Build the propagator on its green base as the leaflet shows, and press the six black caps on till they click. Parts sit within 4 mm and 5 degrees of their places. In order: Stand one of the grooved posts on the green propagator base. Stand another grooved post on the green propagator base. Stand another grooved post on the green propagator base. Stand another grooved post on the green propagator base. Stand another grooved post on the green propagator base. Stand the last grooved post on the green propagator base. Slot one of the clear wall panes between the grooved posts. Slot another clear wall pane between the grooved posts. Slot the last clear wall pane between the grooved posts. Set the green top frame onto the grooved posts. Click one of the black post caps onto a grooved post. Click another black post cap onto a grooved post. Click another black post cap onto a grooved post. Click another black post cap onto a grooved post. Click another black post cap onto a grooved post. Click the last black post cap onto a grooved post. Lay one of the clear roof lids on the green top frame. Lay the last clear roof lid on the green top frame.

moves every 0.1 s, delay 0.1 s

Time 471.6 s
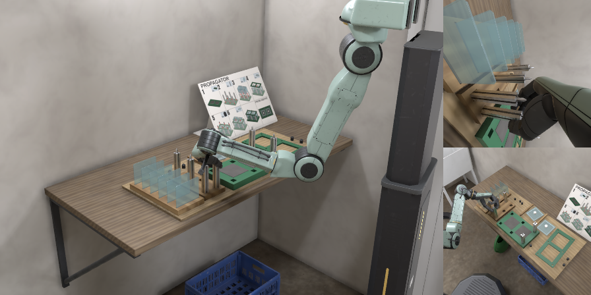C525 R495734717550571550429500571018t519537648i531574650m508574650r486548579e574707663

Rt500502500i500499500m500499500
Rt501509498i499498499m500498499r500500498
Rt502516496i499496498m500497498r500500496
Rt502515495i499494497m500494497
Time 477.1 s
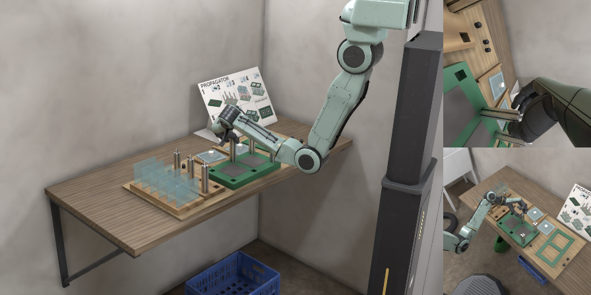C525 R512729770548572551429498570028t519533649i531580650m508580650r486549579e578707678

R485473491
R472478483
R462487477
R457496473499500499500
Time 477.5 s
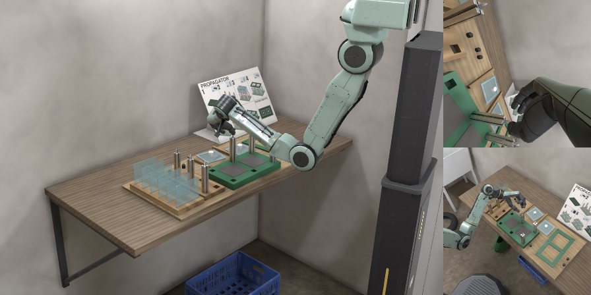C525 R503718764547572551429497570028t519533649i531580650m508580650r486549579e569704679

R456500472
R455500472500500499500
R455500472
R456499473
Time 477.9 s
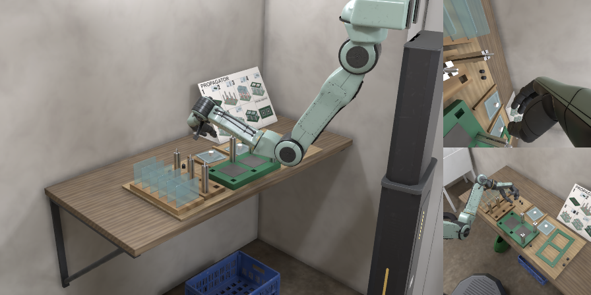C525 R486718754549571551429499570028t519533649i531580650m508580650r486549579e559699678

R456499473499500500500
R456500473
R460505475500500500500
R466511479
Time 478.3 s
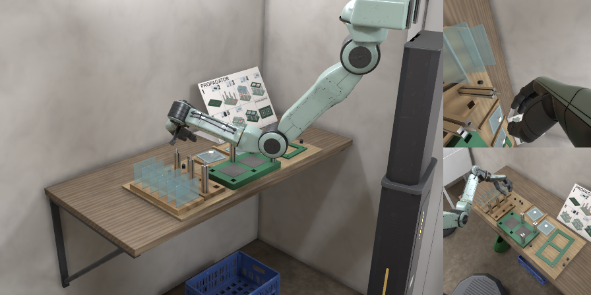C525 R464718740550571550429500571028t519533649i531580650m508580650r486549579e540687674

R478520486
R491526494
R498526499
R500522501
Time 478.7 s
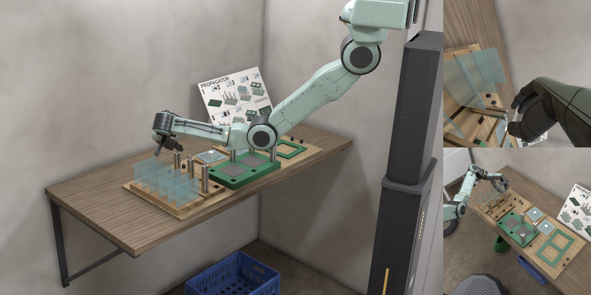C525 R456727735550570550430500571028t519533649i531580650m508580650r486549579e535683673

R501515500
R501510500
R500505500
hold
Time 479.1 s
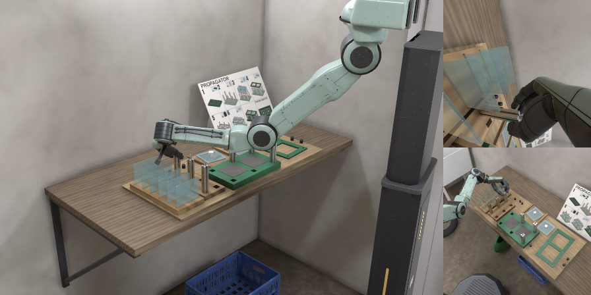C525 R456733735550571550429499571028t519533649i531580650m508580650r486549579e536683673

hold
hold
R500501500499500499500t500501500i499496500m500498500
R500503500t500505500i499493500m500494500
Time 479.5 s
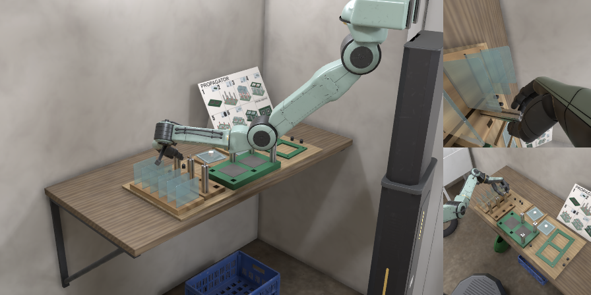C525 R456733735550571550429500571027t519533649i531579650m508579650r486549579e535683673

Ri500493500
Rt500504500i500493499m500494499
Rt500501500i500498499m500494500
Rt500499500m500498500
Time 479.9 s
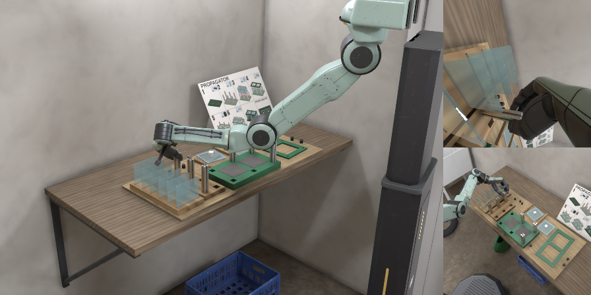C525 R456734735550571550429501571017t519536649i531572650m508572650r486549579e535682673

Rt501507498i499496499m500499499
Rt501513497i499494499m499497498r500500497
Rt502517495i499492498m499494497
Rr500500496
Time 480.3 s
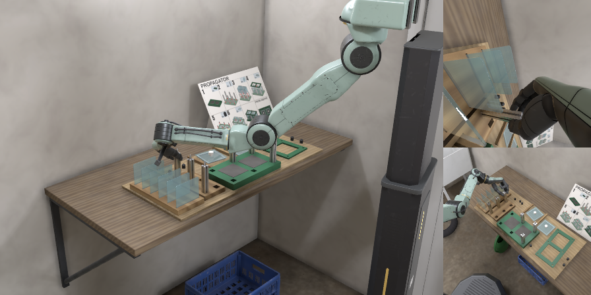C525 R456734735550571550429500571015t519538648i531572650m508572650r486549577e535682673

R500499500t501515496i499490497m500493497r500500497
R500494500r500500497
R501487500r500500497
R503478500i498491497r500501497
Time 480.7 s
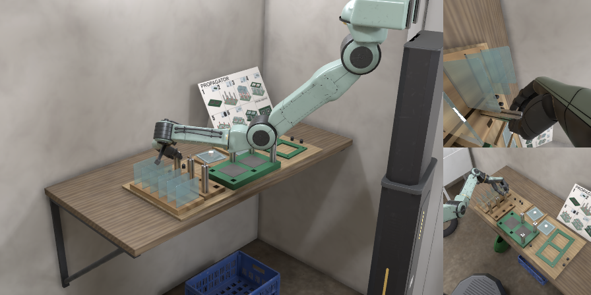C525 R456731735550571550429500571015t519538649i531571650m508572650r487549573e536683673

R507472501r500501497
R519476504
R531484506r500501497
R540491507
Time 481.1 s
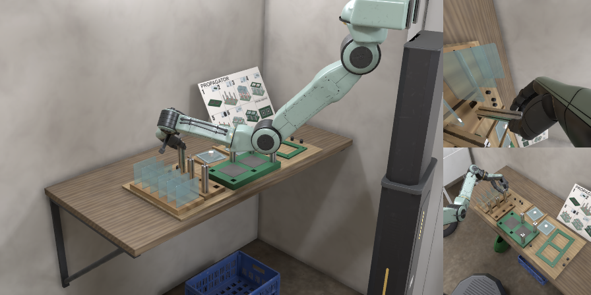C525 R462722736550571550429500570015t519538649i531571650m508572650r486550570e539686673

R546494508
R550497509r500501499
R552497510
R553497510
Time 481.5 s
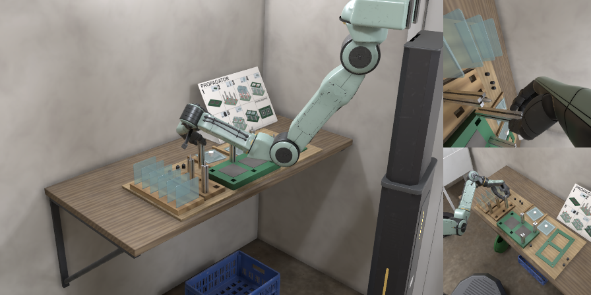C525 R485719740549571550429500570015t519538649i531571650m508572650r486551568e560701673

R554497510
R554498510
R553498509
R551497509
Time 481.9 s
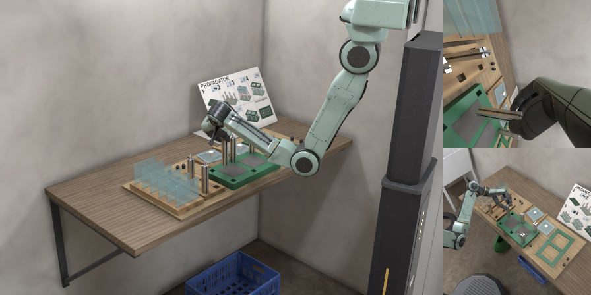C525 R508718744549572550429500570015t519538648i531571650m508572650r486551567e578708671

R548497509501501499500
R543499507
R536503506
R527507505
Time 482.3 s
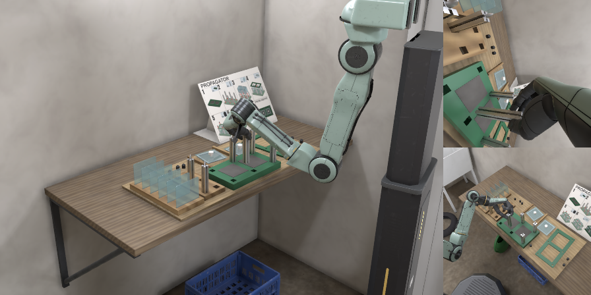C525 R527718748549571550429500570015t519538648i531571650m508572650r486551567e592712667

R518513503
R509514502
R503510501
R500506500
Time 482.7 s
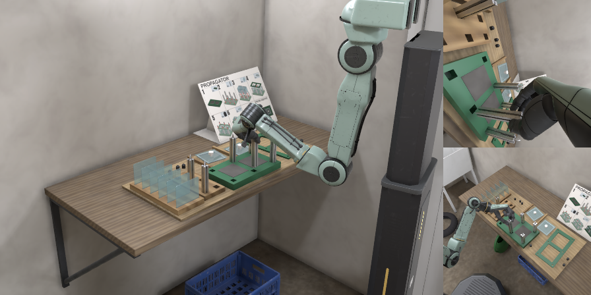C525 R533723749550571550429500571015t519538648i531571650m508572650r486551567e598712665

R500504500
hold
hold
R498503499500501500500
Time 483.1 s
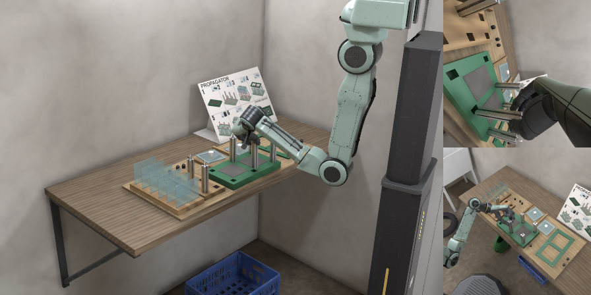C525 R533724749550571550429500571015t519538648i531571650m508572650r486551567e598712665

R496507498500502500500
R497508499500502500500
R499508500
R500506500
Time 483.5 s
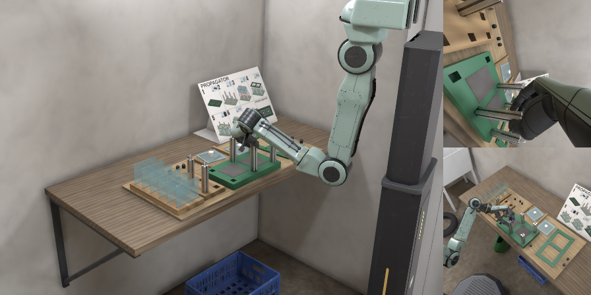C525 R531727748551571549431500573015t519538648i531571650m508572650r486551567e598712665

R501504500
R501502500
R500501500
hold
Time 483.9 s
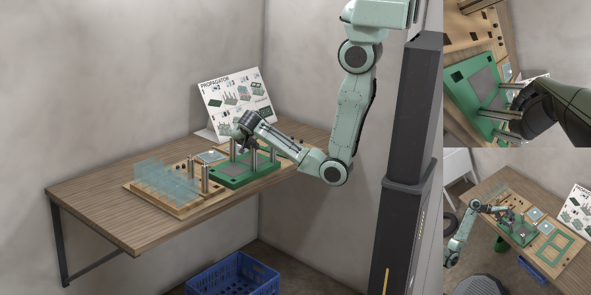C525 R532728748551571549431500573015t519538649i531571650m508572650r486551567e598712665

hold
R501503500500500501500
R502506500
R502508500500500501500
R502509500500500502500t502512497i499494498m499495498
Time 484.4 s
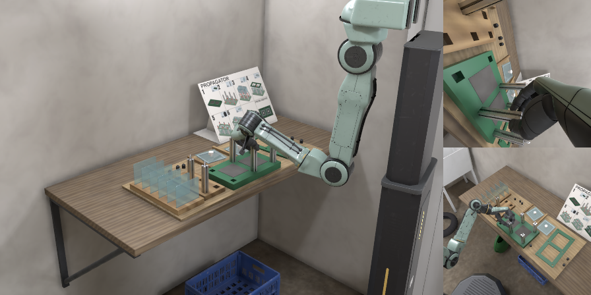C525 R532730748551571549431499573015t519538649i531571650m508572650r486551567e600713664

R501507500t501504499i500498499m500498499
Rt500499500i500501500m500501500
R500501500
Rt500499500i500501500m500501500
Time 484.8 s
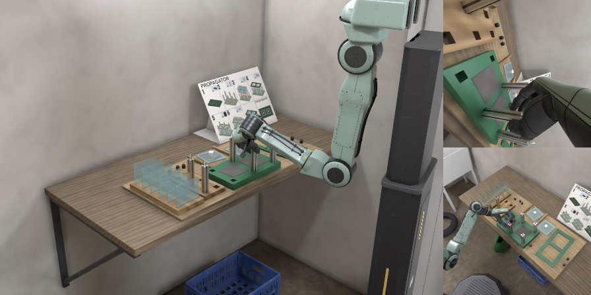C525 R532732748549572549431498572018t519536649i531573650m508573650r486551567e601713664

Ri500501500m500501500
Rt500497500i500503500m500503500
Rt500495500i500507500m500506500r500499503
Rt501496500r500497507
Rt501499500r500497508
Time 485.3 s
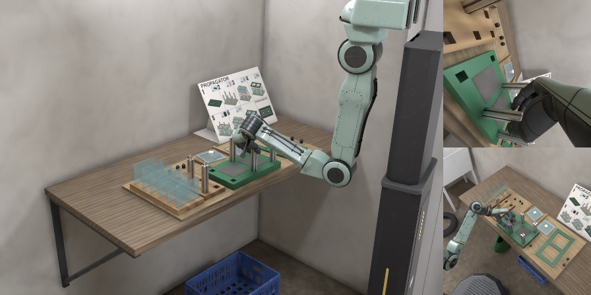C525 R532733748550572549431498572029t519531649i531579650m508579650r486550571e601713664

R500499500t500501500r500499507
R500494500r500500505
R500487500t500501500
R500477499i499499500r500500502
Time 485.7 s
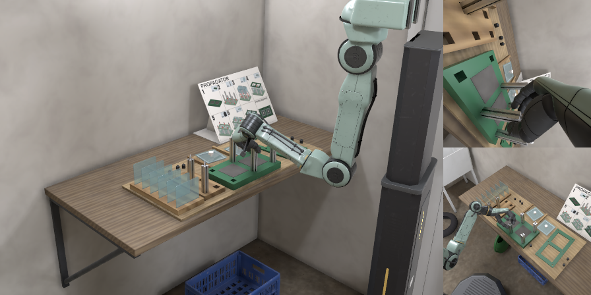C525 R532730748549572549431498572029t519532649i531580650m508580650r486548579e600713664

R496470498
R482472492
R467478486
R456486481500499499500
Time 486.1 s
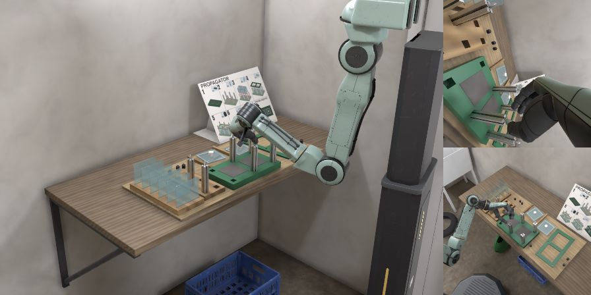C525 R525718745549572549431498572028t519533649i530579650m508580650r486548580e591711667

R451494479
R450497478
R451496478
R451496478499499499500
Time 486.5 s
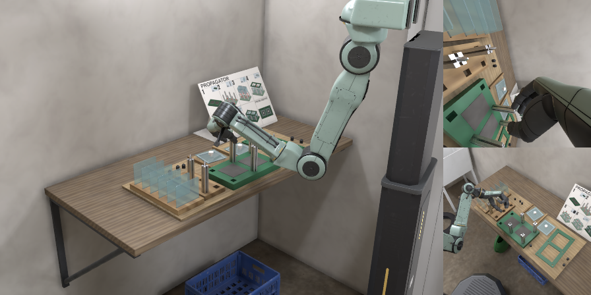C525 R503716735550571549430499572028t519533649i530579650m508580650r486548580e574707669

R450497478
R450497478
R452499479500499500500
R456507481
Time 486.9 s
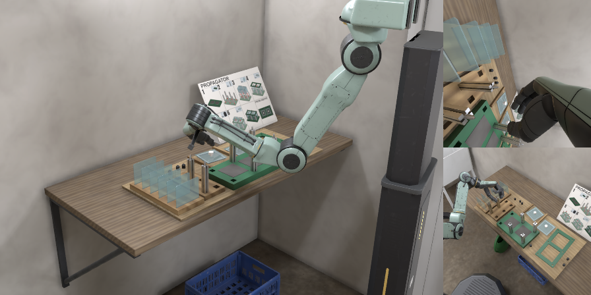C525 R481715726551570550430500571028t519533649i530579650m508580650r486548580e556699667

R463517484
R478525490
R491531496
R498529499
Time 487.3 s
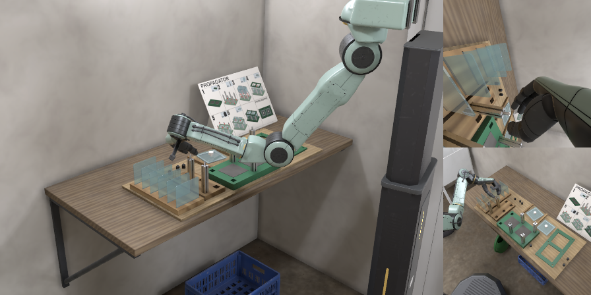C525 R470725721551570550430500571028t519533649i530579650m508580650r486548580e549695666

R500523500
R501517500
R501511500
R500505500
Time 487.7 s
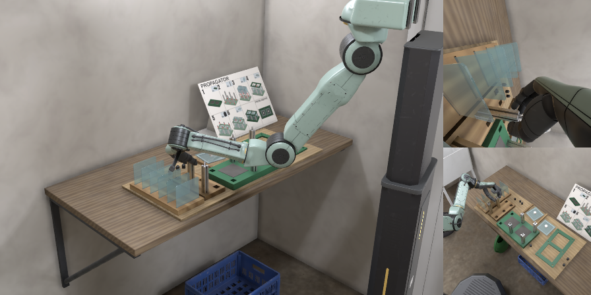C525 R470733721550571550430500571028t519533649i530579650m508580650r486548580e550696665

hold
R500500501
hold
hold
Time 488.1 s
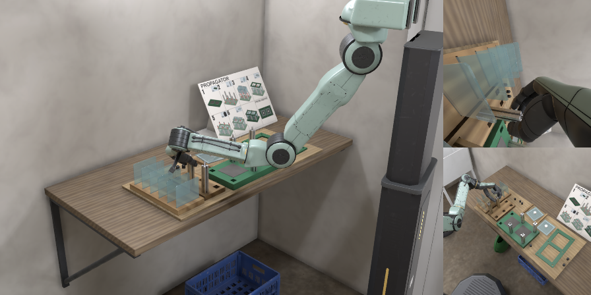C525 R470733721550571550429500571028t519533649i530579650m508580650r486548580e550696666

hold
R500500500500499500500t500504500i500495500m500496500
R500501500t500505500i500494500m500495500
Rt500505500i500494500m500495500
Rt500504500i500494500m500495500
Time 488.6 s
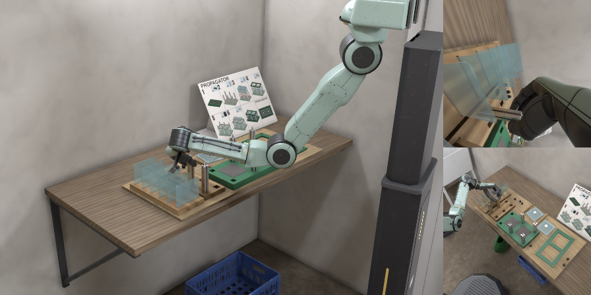C525 R470734721550571550429500570019t519537649i530574650m508575650r486548580e551696666

R500500500t500499500i500499500m500495500
Rm500498500
Rt501508498i500495498m500498498r500500499
Rt501515497i499492498m500497498r500500496
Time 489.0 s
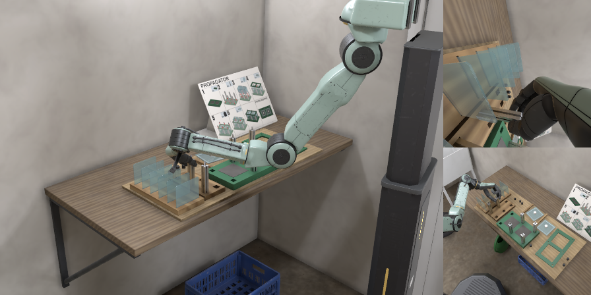C525 R470734721550571550429500570017t519536649i531572650m508572650r486548579e551696666

Rt502518495i499491497m499494497
Rr500500496
Ri498490497r500500497
R500495500r500500497
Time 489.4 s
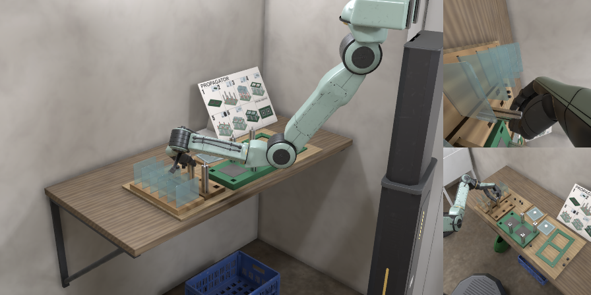C525 R470734721550571550429500570015t519538649i531572650m508573650r486548574e551696666

R500489500r500501497
R501480501
R503474503r500501497
R509474513
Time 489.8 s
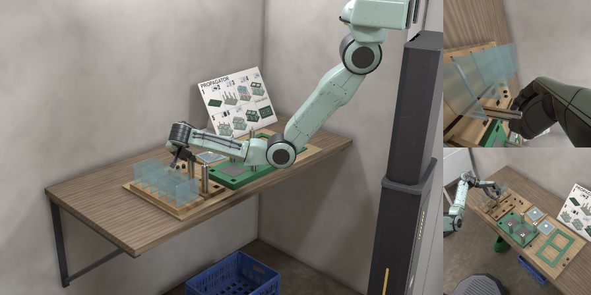C525 R471726721549571550429500570015t519539649i530572651m508573650r486550571e551696666

R517478524r500501497
R524485533
R527491537
R526494535t501515496r500501499
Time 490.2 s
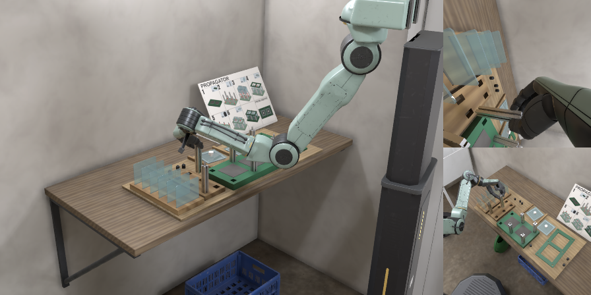C525 R480719735549571550429500570015t519539649i530572651m508573650r486551568e556699671

R522496530
R518500526
R516505521
R511510514
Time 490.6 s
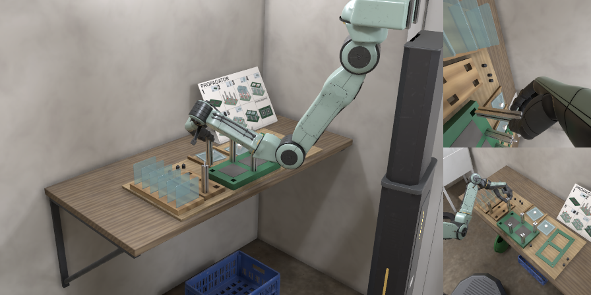C525 R489719746549571550429500570015t519538649i530572650m508573650r486551567e562701675

R506513508
R502511503
R500506500
R499503499
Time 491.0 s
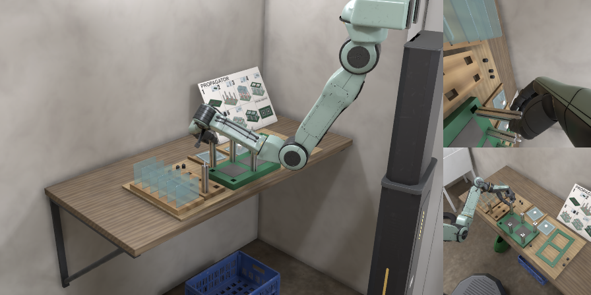C525 R490723749550571550429500570015t518538649i530572650m508573650r486551567e564702675

R500502500
hold
hold
hold
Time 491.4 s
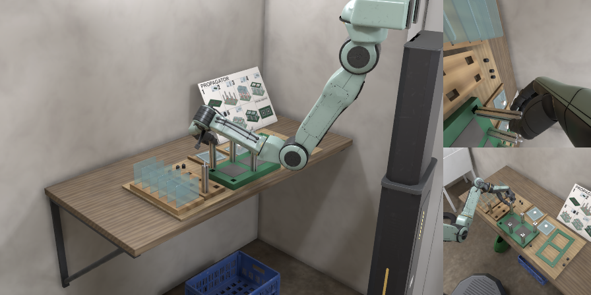C525 R490724749550571550429500570015t518538649i530572650m508573650r486551567e564702675

R498502499500502500500
R497505499500504500500
R497507500
R499508500
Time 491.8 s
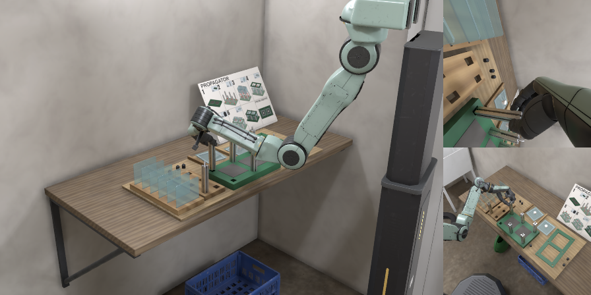C525 R489726748551571548431500573015t518538649i530572650m508573650r486551567e562702675

R500506500
R501504500t503515496
R501502500
R500501500
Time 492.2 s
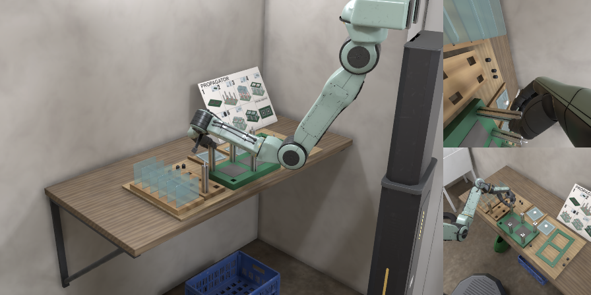C525 R489728748551571548431500573015t519538649i530572650m508573650r486551567e563702675

hold
hold
R501503500
R502506500500500501500
R502509499500500502500
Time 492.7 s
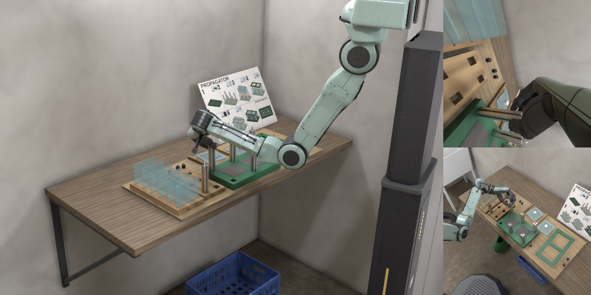C525 R489728749551571548431500573015t519538649i530572650m508573650r486551567e563702675

R502509499t502512497i499492498m500495499
R501506500501500501500t501504499i500497499m500498499
R501503500t500499500i500501500m500501500
hold
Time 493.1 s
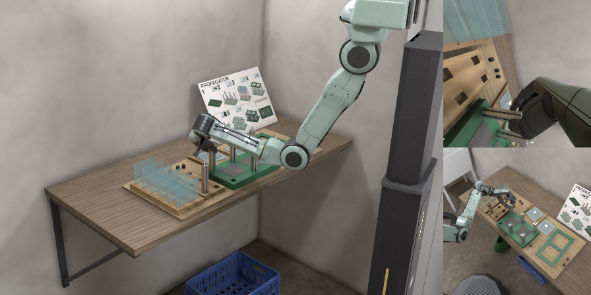C525 R490732748550572549431498573015t519538649i531572651m508573650r486551567e565703674

Ri500501500m500501500
Rt500499500i500501500m500501500
Rt500497500i500503500m500503500
Rt500494500i499508500m500506500r500499503
Rt501496500i500506500m500505500r500499506
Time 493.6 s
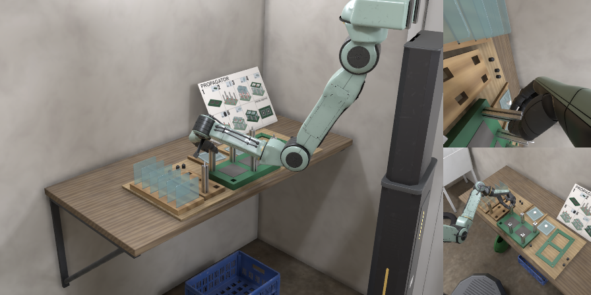C525 R490732748550572549431498573025t519533649i530577651m508577650r486551568e565703674

Rt501499500i500503499m500502500r500499506
R500499500r500499507
R500494500r500499506
R500488500r500499505
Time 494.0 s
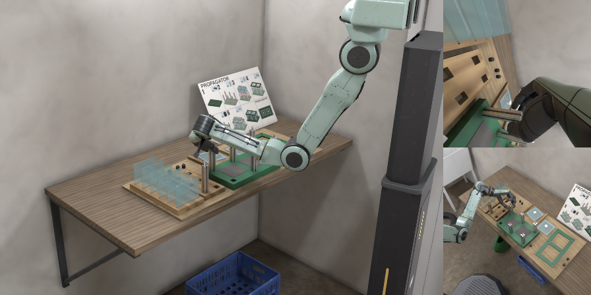C525 R490732748550572549431498573029t519532649i530580650m508580650r487549576e565703674

R500479500
R499473497
R497472484
R495477468500499499500
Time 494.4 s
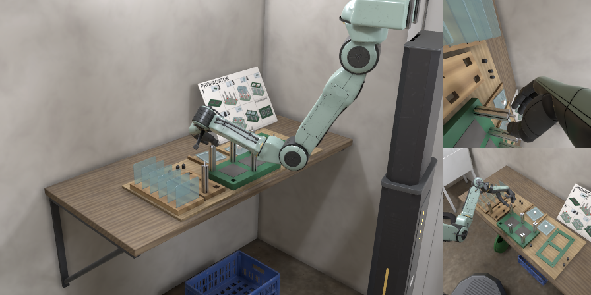C525 R490721745549572549431498573028t519532649i530580650m508579650r487549580e563702674

R494487456
R493496449
R492500448500500498500
R492501449499499498500
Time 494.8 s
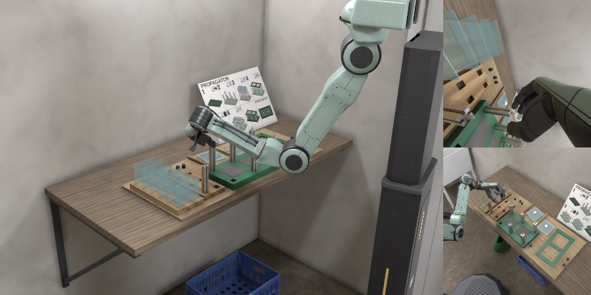C525 R487717724549571550430498571028t519532649i530580650m508579650r487549580e562702666

R493506453
R495511459
R497520474500500499500
R498527489
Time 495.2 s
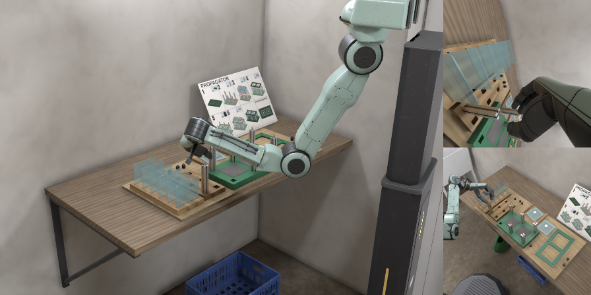C525 R484722707550571551429499571028t519532649i530580650m508579650r487549580e562703660

R499527497
R500522500
R501516500
R501510500
